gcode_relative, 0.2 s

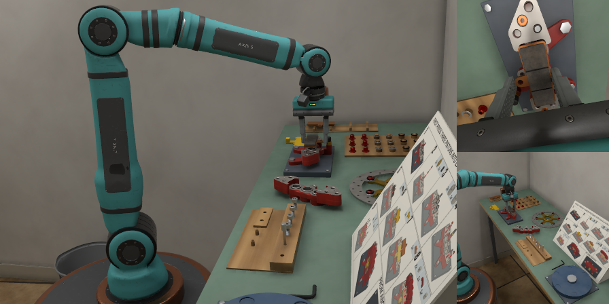R 597 150 76, 0 0 -100, -99 13 0, 51. Camera 550 -1178 505, -14 94 -32, 99 12 -9

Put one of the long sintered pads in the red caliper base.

G91 G1 X-0.2 Y0.3 Z-1.3 A0.0 B0.0 C0.0 S41.2
